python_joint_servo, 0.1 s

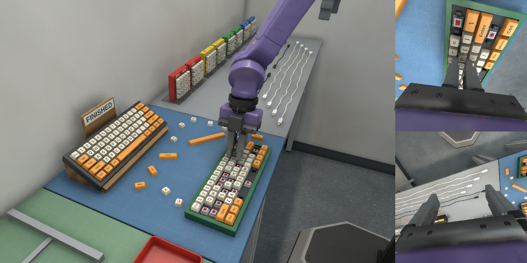R joints 145 31 70 114 105 101 -139, 354 -58 1146, 0 0 -100, 0 100 0, 94. L joints 137 -13 -17 117 34 -30 76, 428 341 865, -2 17 -99, -99 -12 0, 14. Torso joints 742. Camera 196 877 1320, 45 -69 -56, -84 -54 0
right.servo_j([2.525, 0.539, 1.226, 1.986, 1.833, 1.769, -2.433])
right.gripper.move(0.094)
left.servo_j([2.397, -0.233, -0.296, 2.047, 0.597, -0.522, 1.330])
left.gripper.move(0.014)
torso.move(0.742)

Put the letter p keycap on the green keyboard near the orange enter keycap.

right.servo_j([2.525, 0.538, 1.225, 1.985, 1.833, 1.769, -2.434])
left.servo_j([2.394, -0.231, -0.296, 2.047, 0.596, -0.516, 1.327])
left.gripper.move(0.011)
